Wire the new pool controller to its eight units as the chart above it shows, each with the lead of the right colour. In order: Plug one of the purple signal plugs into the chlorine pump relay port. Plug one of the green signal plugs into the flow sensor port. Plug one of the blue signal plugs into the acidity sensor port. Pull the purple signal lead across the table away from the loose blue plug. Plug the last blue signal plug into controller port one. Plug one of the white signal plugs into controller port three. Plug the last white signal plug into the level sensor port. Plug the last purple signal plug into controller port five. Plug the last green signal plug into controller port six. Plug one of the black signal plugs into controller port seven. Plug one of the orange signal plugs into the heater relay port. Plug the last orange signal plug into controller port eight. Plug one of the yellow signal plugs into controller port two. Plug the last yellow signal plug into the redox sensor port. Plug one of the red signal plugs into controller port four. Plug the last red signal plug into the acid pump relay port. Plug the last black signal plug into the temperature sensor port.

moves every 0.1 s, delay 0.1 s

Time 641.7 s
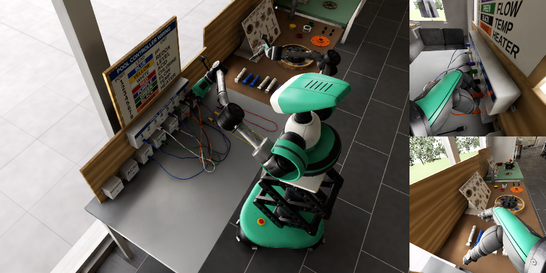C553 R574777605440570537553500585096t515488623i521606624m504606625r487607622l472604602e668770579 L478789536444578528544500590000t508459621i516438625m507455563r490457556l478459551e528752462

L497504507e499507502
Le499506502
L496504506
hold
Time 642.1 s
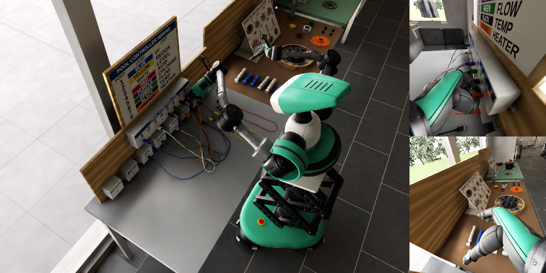C553 R574777604440570537553500585096t515488623i521606624m504606625r487607622l472604602e668770579 L478789536443578528544500590000t508458621i516437625m507455563r490457556l478459551e527754463

hold
L496504503501506499500
L497504499501509499500
L499503499501507499500
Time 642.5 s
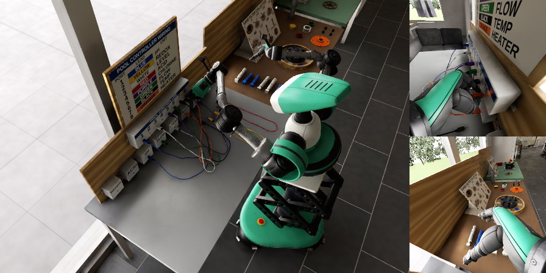C553 R574777605440570537553500585096t515488623i521606624m504606625r487607622l472604602e668770579 L478789535445578530548500588000t508459621i516438625m507455563r490457556l478459551e526754461

L500503500
hold
L499502502500501500500
hold
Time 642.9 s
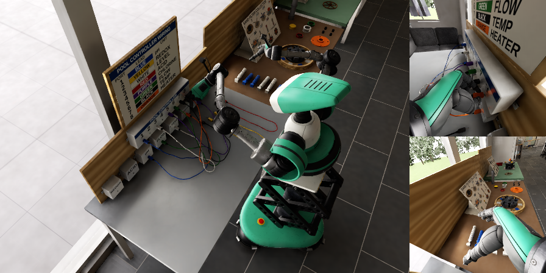C553 R574777605440571537553500585096t515488623i521606624m504606625r487607622l472604602e668770579 L478790535446578533551499586000t509459621i516438625m507455563r490457556l478459551e523753457

hold
Lt505484494i503519493
Lt499500500i500501500
Lt500501500i500499500
Lt500501500i499499500
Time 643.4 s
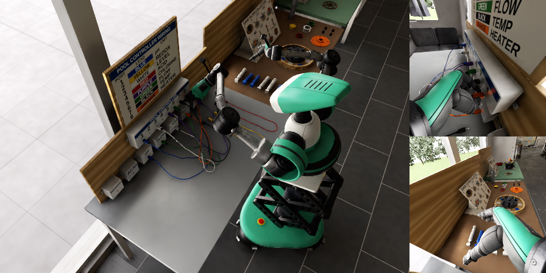C553 R574777605440571537553500585096t515488623i521606624m504606625r487607622l472604602e668770579 L479790535446578533551499586000t509460622i517438625m507455563r490457556l478459551e523753457

Lt501501500i500499500
Lt501502500i500498500
Lt501504500i500497500
Lt501503500
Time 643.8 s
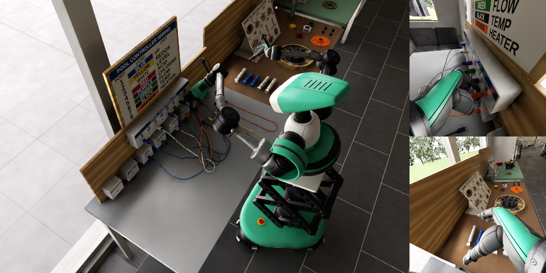C553 R573777605440571537553500585096t515488623i521606624m504606625r487607622l472604602e668770579 L478790535446578533552499586003t509463622i516434626m507455563r490457556l478459551e523753457

Lt502506501i500499500m500501503r500501502l500501501
Lt504506502i500501500m500501506r500503504l500501503
Lt504506502i499501500r500502506l501503504
Lm499500506r500501504l501501505
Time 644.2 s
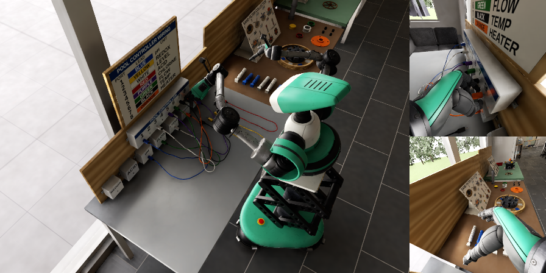C553 R573778605440571537553500585096t515488623i521606624m504606625r487607622l472604602e668770579 L478790535447578533552499586010t512469623i516433626m507456567r490459559l478460553e523753457

Lt502502501m499500506
Lr500500502l500500503
Lt501501500m500500502r500500502
L502500499501500501500m500500502r500500502l500500502
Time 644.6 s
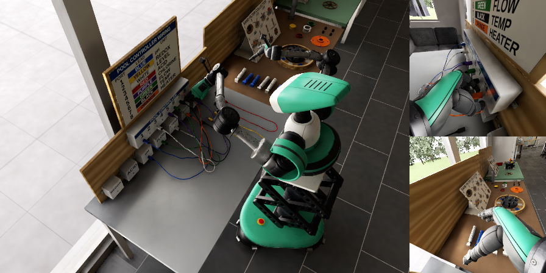C553 R573778605440571537553500585096t515488623i521606624m504606625r487607622l472604602e668770579 L478790535447578533552499586013t514472624i515433626m506456573r490460563l478461557e523753457

L504501497502501503500m500500501r500500502
L504501495503501505500r500500502l501500501
L505501495504501506500r500500502
L504501495503500505500
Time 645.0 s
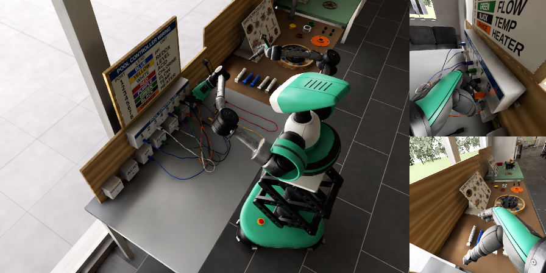C553 R573778605440571537553500585096t515488623i521606624m504606625r487607622l472604602e668770579 L479790534443574536553499585013t514473624i515433626m506456574r490460565l479461559e522753455

L504501497502500503500
L502501498502500502500
hold
hold
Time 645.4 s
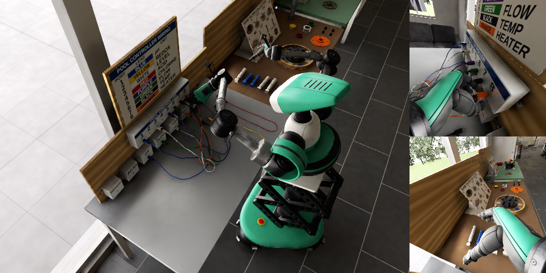C553 R573778605440571537553500585096t515488623i521606624m504606625r487607622l472604602e668770579 L481790533440569539553498585013t514473624i515433626m506456574r490460566l479461559e521752452

hold
Lt500496500i500506500
hold
Li500506500
Lt501497501i501506500
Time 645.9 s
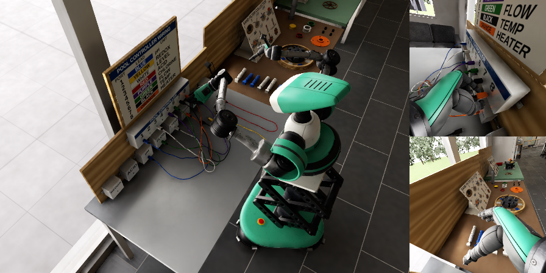C553 R573778605440571537553500585096t515488623i521606624m504606625r487607622l472604602e668770579 L481791533440570539553498585008t515469624i515438626m506456574r490460566l479461559e521752452

Lt501497501i501506500
Lt500496500i500501499
Li500500499
Lt500493498i501509498r500500499
